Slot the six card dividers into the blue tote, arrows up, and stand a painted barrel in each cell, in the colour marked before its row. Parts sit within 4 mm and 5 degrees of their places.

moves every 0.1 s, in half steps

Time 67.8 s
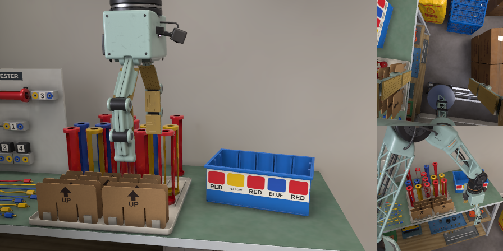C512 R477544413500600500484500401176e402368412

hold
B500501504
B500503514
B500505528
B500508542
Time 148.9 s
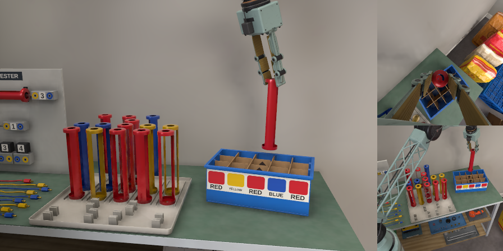C512 R573524551530594515545500411052e444418489

R597500453501504496500
R586502457501504496500
R568506467
R550512478501502496500
R527516488
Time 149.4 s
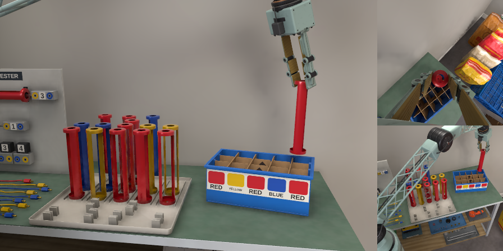C512 R593525541530594515543501410052e458438485

R512514494
R503510500
R500506500
hold
hold
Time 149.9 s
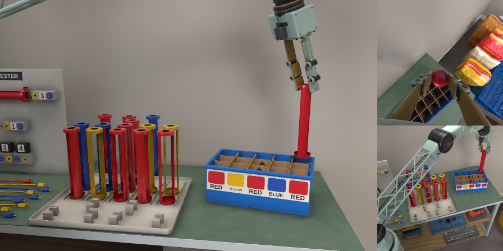C512 R595528540532594515542500409052e458438485

R500500500
hold
hold
hold
R498502499
R500508497
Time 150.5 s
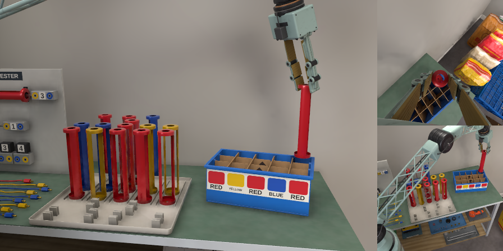C512 R595528540532594515542500409052e458438485

R500516497
R501524498
R500536500
R500548500
R500568500
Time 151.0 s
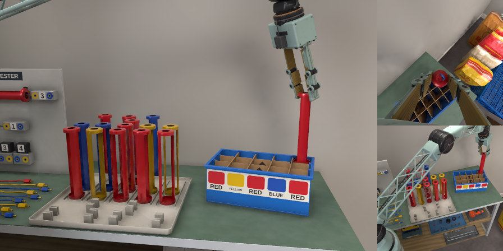C512 R595536540531594515542500409052e459440485

R500578500
R500584500
R498578499
R498566499
R500548500
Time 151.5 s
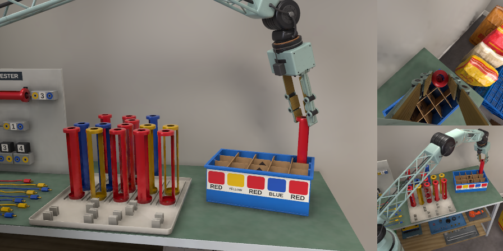C512 R595555540532594515542500409052e462446486

R500530500
R500522500500500500516
R497512500
hold
R500498500
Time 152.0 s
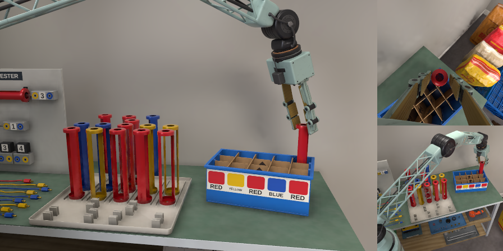C512 R594561540532594515542500409069e462448486

hold
hold
hold
hold
hold
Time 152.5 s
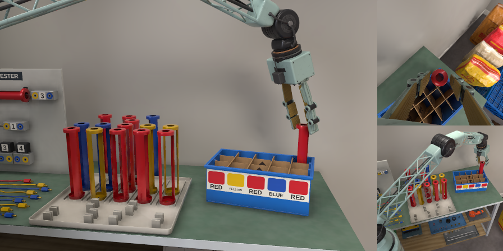C512 R595561540532594515542500409069e462448486

hold
hold
hold
R500486500
R500470500
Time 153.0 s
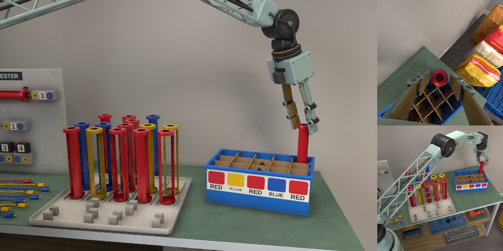C512 R595561540532594515542500409069e462448486

R496450499
R488446499
R468456496
R446472494499500502500
R420488492
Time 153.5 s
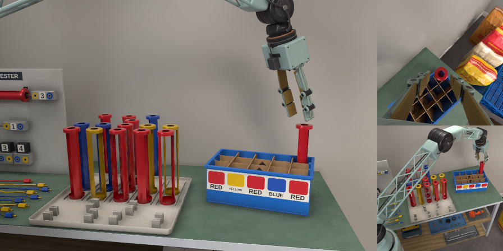C512 R589550539532593515542500409069e457435485

R400494489498500503500
R388496485
R387498486498498506500
R387500486497498508500
R387498486495498509500
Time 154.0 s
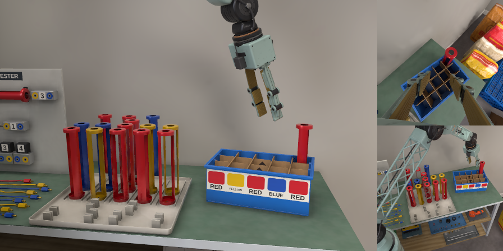C512 R561549536532593515543500410069e440410483

R387498486
R389500487497498508500
R389500487497498508500
R389498487497498510500
R387500486
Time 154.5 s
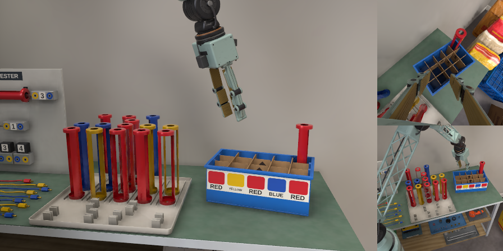C512 R532549532530594514544500410069e425393481

R389500487497498508500
R389500487497498508500
R389500487
R390500486497498508500
R390498489497498508500
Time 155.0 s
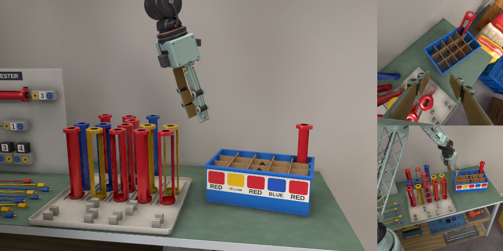C512 R502549528528595514545500411069e409380479

R397498489497498508500
R406502488
R425506493497500508500
R446512494
R474518498
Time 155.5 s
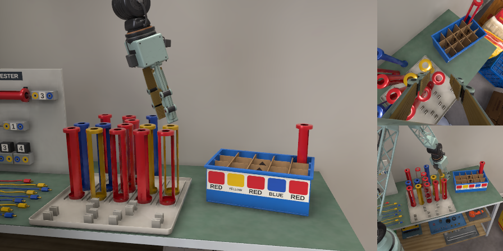C512 R480549526526596513545500411069e398373478

R488522499
hold
hold
R500498500
hold
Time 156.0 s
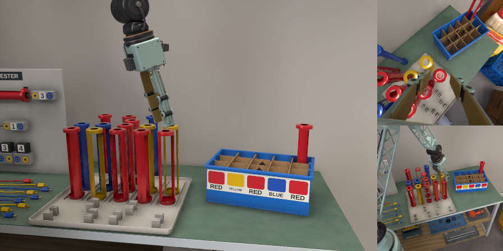C512 R478552525524596512545500411069e400374479

hold
hold
R502512501
R502526501
R502542501
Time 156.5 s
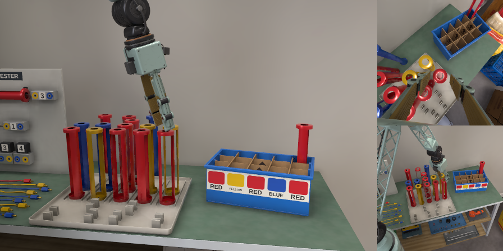C512 R479556526524596512545500411069e401376480

R500546500
R500540500
R501526498
R500512500
hold
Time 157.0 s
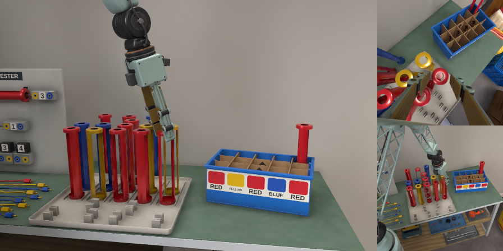C512 R479563526524596512545500411069e407380483

hold
R500498500500498500478
hold
hold
hold
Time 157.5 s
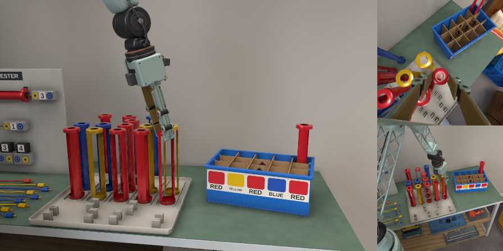C512 R479563526524596512546500411053e407380483

hold
hold
R500498500
R500488500
R500470500
R498442499
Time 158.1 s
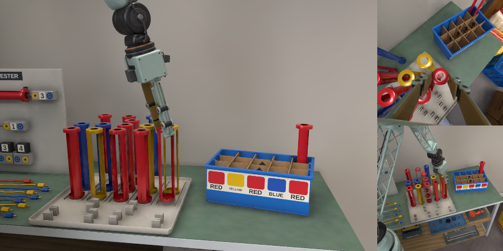C512 R479559526524596512546500411053e405379482

R501418498
R506402499
R514398501
R532402502
R548410499
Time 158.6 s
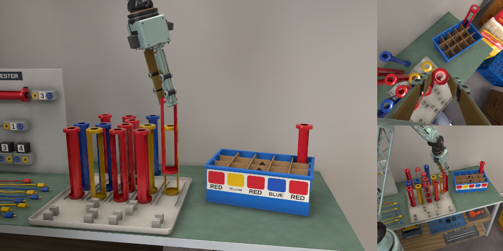C512 R482536526523596512546500411053e393369474

R571430499500498500500
R587452499501496498500
R600474498
R606490496501498496500
R611498497501496496500
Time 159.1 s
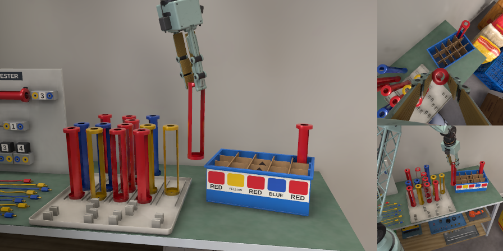C512 R504524525521597512549501413053e401372471

R612502498
R610502499501498496500
R608502497502498494500
R610502499502496494500
R610502499502496494500
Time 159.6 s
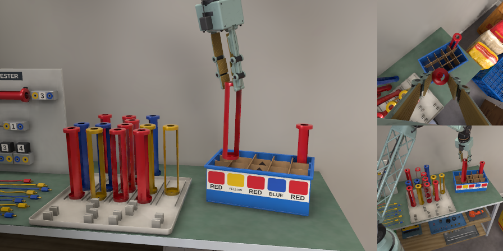C512 R535524525520597513552501415053e419386473

R610502499
R610502499502498494500
R610500499502496494500
R610502499500496493500
R611504500500496493500
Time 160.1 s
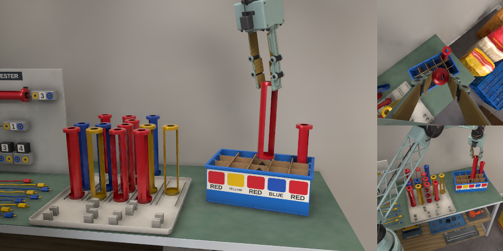C512 R563524524520597514555501416053e438404474

R608502500
R602502498502498494500
R591504499502498494500
R571510499502498494500
R551514499501498496500
